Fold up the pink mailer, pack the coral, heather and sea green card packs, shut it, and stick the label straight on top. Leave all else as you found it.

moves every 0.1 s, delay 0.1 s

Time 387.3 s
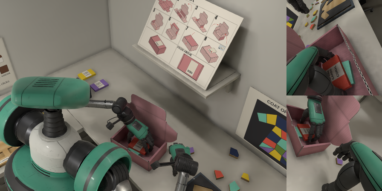C543 R534761430499599517495483598079t515500624i521593625m504593625r487594621l473592608e509750327 L499785469500600500415500553090t514504624i521398625m504400625r488400622l472403606e399748503

Lt501508498i500497499m500494500r500495500l500492496
Lm500496500l500492496
hold
Ll500498499
Ll500499500
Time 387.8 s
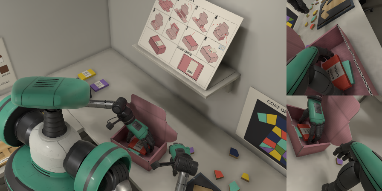C543 R534761430499599517495483598079t515500624i521593625m504593625r487594621l473592608e509750327 L499785469500600500415500553096t515512623i521395624m504394625r488394622l472396602e399748503

hold
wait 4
L500498500
L500495500
L500484500
L499473500
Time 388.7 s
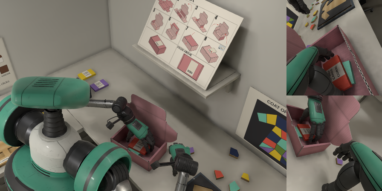C543 R534761430499599517495483598079t515500624i521593625m504593625r487594621l473592608e509750327 L499784469500600500415500553096t515512623i521395624m504394625r488394622l472395602e399748503

L497464501
L492460503500499500500
L480465507500497500500e484484511
L466475513500494500500
L455486520500491500500
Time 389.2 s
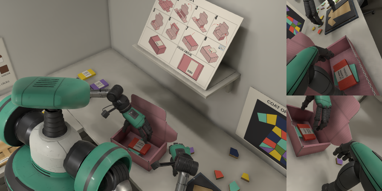C543 R534761430499599517495483598079t515500624i521593625m504593625r487594621l473592608e509750327 L492766472500600500413500550096t515512623i521395624m504394625r488394622l472395602e393740508

L450492525500490500500
L449496530500488501500
L450499532500487501500
L451500534500487501500
L452501535500487501500
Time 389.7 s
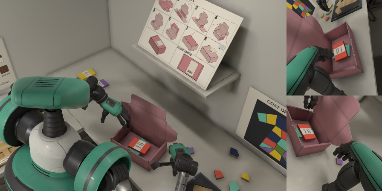C543 R534761430499599517495483598079t515500624i521593625m504593625r487594621l473592608e509750327 L469764485501600500405501533096t515512623i521395624m504394625r488394622l472395602e369736508

L457501538500486501500
L464501541500485501500
L476502547500484500500
R500500500 L488503553500483500500
L496504558500482500500
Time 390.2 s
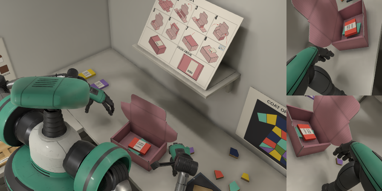C543 R534761430499599517495483598079t515500624i521593625m504593625r487594621l473592608e509750327 L452765506501600500400501507096t515512623i521395624m504394625r488394622l472395602e345724500

R500500500 L499504559500481501500e507502505
L500504559500481501500
L500504559501481500500
L500504559501481500500
L500504559501481500500
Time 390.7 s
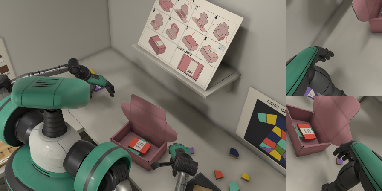C543 R534761430499599517495483598079t515500624i521593625m504593625r487594621l473592608e509751327 L451767536500600500403500474096t515512623i521395624m504394625r488394622l472395602e348725502

L501504558500481500500
L500505558501481500500
L499507557501482500500
L496511554501484500500
L489519548501489500500
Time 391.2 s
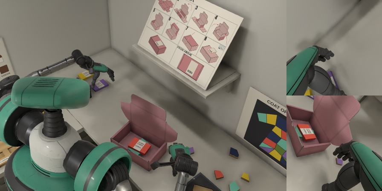C543 R534761430499599517495483598079t515500624i521593625m504593625r487594621l473592608e509751327 L451770565500600499416500445096t515512623i521395624m504394625r488394622l472395602e359730506

L483526540501494500500
L482526529501497500500
L486521519e503502500
L492511509
L497504503
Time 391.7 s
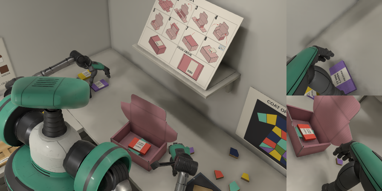C543 R534761430499599517495483598079t515500624i521593625m504593625r487594621l473592608e509750327 L444781581500600499421500438096t515512623i521395624m504394625r488394622l472395602e365733508

hold
hold
hold
L500499500
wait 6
L499511498
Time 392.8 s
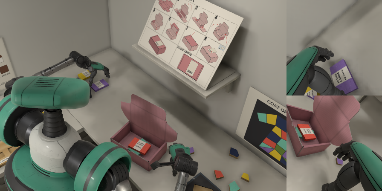C543 R534761430499599517495483598079t515500624i521593625m504593625r487594621l473592608e509750327 L444781581500600500421500438096t515512623i521395624m504394625r488394622l472395602e365732508

L497522497
L497525497
L499518499
L500510500
hold
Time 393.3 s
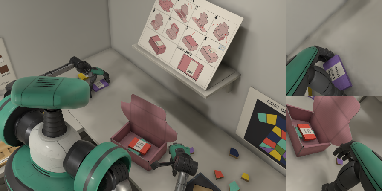C543 R534761430499599517495483598079t515500624i521593625m504593625r487594621l473592608e509750327 L443790581500600500421500438096t515512623i521395624m504394625r488394622l472395602e365735507

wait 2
L500501500
hold
Lt500498501i500501501m500501500l500501501
Lt500490501i500509501m500505500r500505500l500504502
Li500508501
Lm500506500r500504500
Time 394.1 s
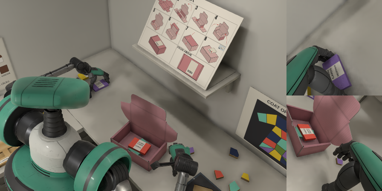C543 R534761430499599517495483598079t515500624i521593625m504593625r487594621l473592608e509750327 L443790581501600500421501438096t515509624i521397625m504394625r488395622l472397603e365735506

Lt500499500i500499500m500506500r500504500
Lm500506501r500504500l500501501
Lm500507501r500504500l500506503
Lr500499500l500499500
Lm500506500r500499500l500501501
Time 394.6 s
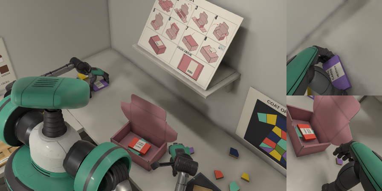C543 R534761430499599517495483598079t515500624i521593625m504593625r487594621l473592608e509750327 L443790581501600500421501438090t516505624i521400625m504401625r488402622l472402606e365735506

Lm500506500
Lt500492501i500503500m500502500l500505502
Lt500482502i500508502m500503501r500501500
Lt500474501i500512502m500506501r500503500
Lt500474501i500513502m500508501
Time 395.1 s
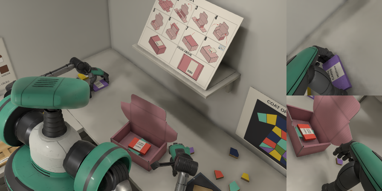C543 R534761430499599517495483598079t515500624i521593625m504593625r487594621l473592608e509750327 L443790581501600500421501438086t516503624i521402625m504402625r488401622l473407608e365735506

Lm500509500r500503500
Lr500504501l499497499
hold
hold
L503486497
L507471492
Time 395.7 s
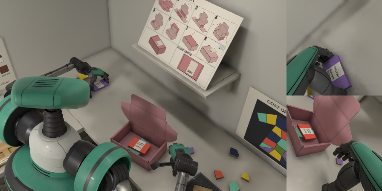C543 R534761430499599517495483598079t515500624i521593625m504593625r487594621l473592608e509750327 L443790581500600500421501438084t515501625i521402626m504402625r487402622l472406607e365735507

L515461483500501500500
L520464472
L521471461500505500500
L517477454500509500500
L509485448500514500500
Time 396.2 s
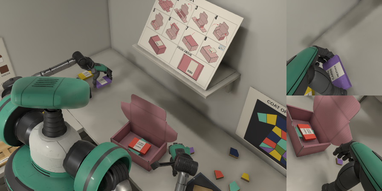C543 R534761430499599517495483598079t515500624i521593625m504593625r487594621l473592608e509750327 L450775570500600500420500440084t515501625i521402626m504402625r487402622l472406607e362732507

L503490444499517500500e477488493
L500493441499519500500e476488491
L500492441499520500500
L500493440499520500500
L499493441499520500500
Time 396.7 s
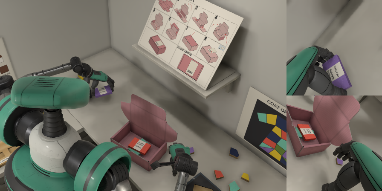C543 R534761430499599517495483598079t515500624i521593625m504593625r487594621l473592608e509750327 L452769542500600501406500465084t515501625i521402626m504402625r487402622l472406607e351727503

L499493441499520500500
L500493441500520500500
L500494441500520500500
L502494442499520500500
L511495446499519500500
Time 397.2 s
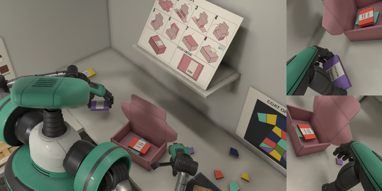C543 R534761430499599517495483598079t515500624i521593625m504593625r487594621l473592608e509750327 L452766512500600501400500499084t515501625i521402626m504402625r487402622l472406607e345723500

L522496451499517500500
L535498458499516500500e541525518
L543499463499514500500e553526519
L548500465499514500500e561525517
L549500466499513500500
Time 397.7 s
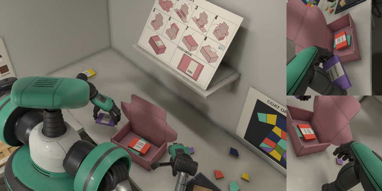C543 R534761430499599517495483598079t515500624i521593625m504593625r487594621l473592608e509750327 L464765488500600500404500528084t515501625i521402626m504402625r487402622l472406607e359732506

L549502467500513500500
L549504468500513499500
L547510472500511499500
L543517478500509499500
L533526486500506499500
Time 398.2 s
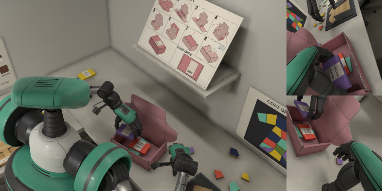C543 R534761430499599517495483598079t515500624i521593625m504593625r487594621l473592608e509750327 L488767472499600500413499549084t515501625i521402626m504402625r487402622l472406607e391741508

L522532492
L510531497
L503524500
L500515501
L500507501
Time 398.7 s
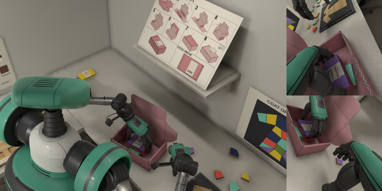C543 R534761430499599517495483598079t515500624i521593625m504593625r487594621l473592608e509750327 L498780468500600500416500554084t515501625i521402626m504402625r487402622l472406607e400747504

L500502500
hold
hold
Lt500482501i499509502m500506501r500502500
Lt500494501i500503501m500502501r500501500
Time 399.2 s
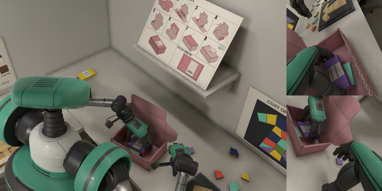C543 R534761430499599517495483598079t515500624i521593625m504593625r487594621l473592608e509750327 L498782468500600500415500553084t515501625i521402626m504402625r487402622l472406607e399747504

Lt500501500i500499500m500499500r500499500
Lt500501500r500499500l500499499
Lt500501500i500498500m500498499r500498500l500498499
Lt500501500i500498500m500498500r500497500l500497499
Lt500506499i500496499m500495500r500494500l499493497
Lt500507499i500496499m500494501l499490495
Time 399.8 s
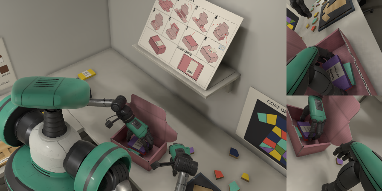C543 R534761430499599517495483598079t515500624i521593625m504593625r487594621l473592608e509750327 L498782468500600500415500553091t515505624i521398626m504400625r487399622l473406607e399747504

Lm500495500r500496500
hold
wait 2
L500499500
L500498500
L500494500
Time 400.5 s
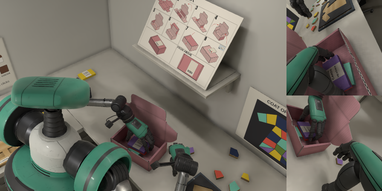C543 R534761430499599517495483598079t515500624i521593625m504593625r487594621l473592608e509750327 L498782468500600500415500553096t515512623i521396625m504393625r487393622l472396603e399747504

L500484500
L500473500
L499465498500497500500
L497464496500494500500e503485508
L495470493500489500500
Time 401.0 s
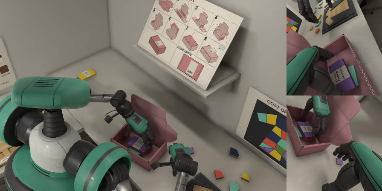C543 R534761430499599517495483598079t515500624i521593625m504593625r487594621l473592608e509750327 L498773468500600500415500552096t515512623i521396625m504393625r487393622l472396603e400744505

L493480492500485500500
L494490494499489500500
L498496497
hold
hold
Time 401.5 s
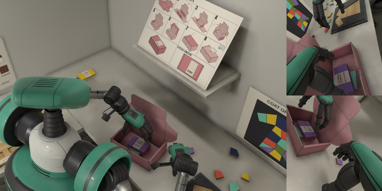C543 R534761430499599517495483598079t515500624i521593625m504593625r487594621l473592608e509750327 L496763465501600500407501537096t515512623i521396625m504393625r487393622l472396603e400741507

hold
B498498500
B492494498
B483488496
B473481494
